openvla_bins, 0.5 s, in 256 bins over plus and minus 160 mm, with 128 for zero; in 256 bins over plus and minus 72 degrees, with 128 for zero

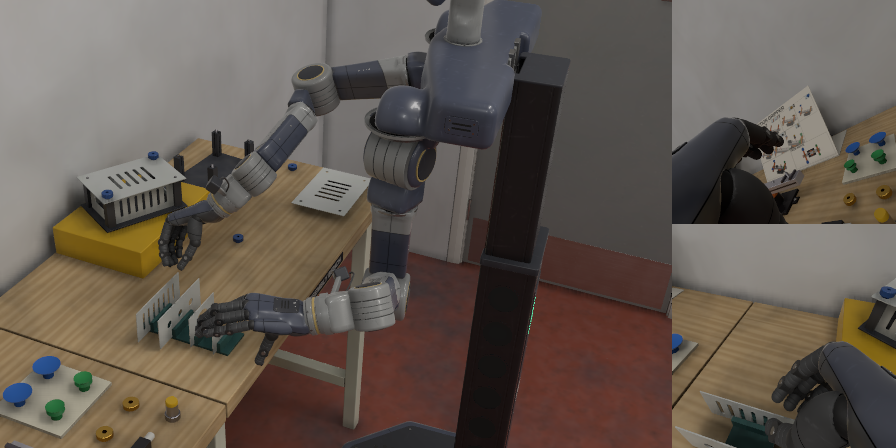R -320 75 1767, -25 97 2, -91 -24 33, 15, tips 15 32 124, 21 62 126, 4 62 126, -12 62 122, -28 64 109. L -167 188 1436, -67 63 39, 74 56 37, 96, tips 15 12 123, 21 -106 124, 4 -106 125, -13 -107 122, -28 -104 102. Base. Camera 2009, 4 -84 -54

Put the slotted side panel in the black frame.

129 128 127 128 128 128 38 128 128 128 128 128 128 128 128 128 128 128 128 128 128 128 130 128 127 128 128 128 255 128 128 128 128 128 128 128 128 128 128 128 128 128 128 128 163 134 135
